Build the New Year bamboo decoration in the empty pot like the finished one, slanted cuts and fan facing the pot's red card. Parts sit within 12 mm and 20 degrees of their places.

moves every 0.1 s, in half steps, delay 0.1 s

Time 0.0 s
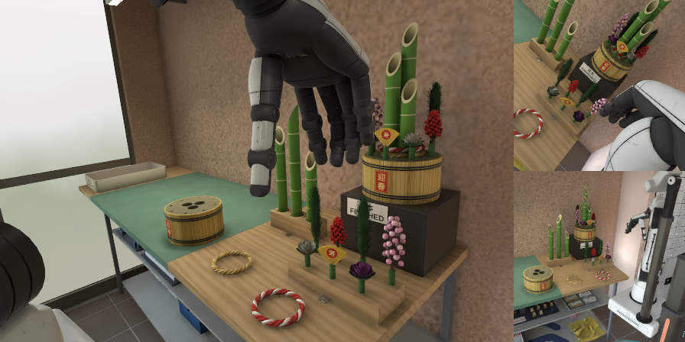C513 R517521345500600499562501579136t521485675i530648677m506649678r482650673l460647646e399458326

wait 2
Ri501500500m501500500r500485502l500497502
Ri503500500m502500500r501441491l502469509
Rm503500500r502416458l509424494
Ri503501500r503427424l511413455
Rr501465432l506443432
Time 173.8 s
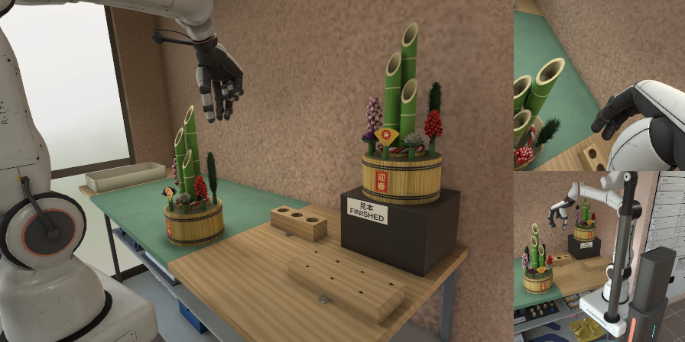C513 R476509478500600499530501595061t521525677i533608678m509608678r486557594l469556584e409455364

done
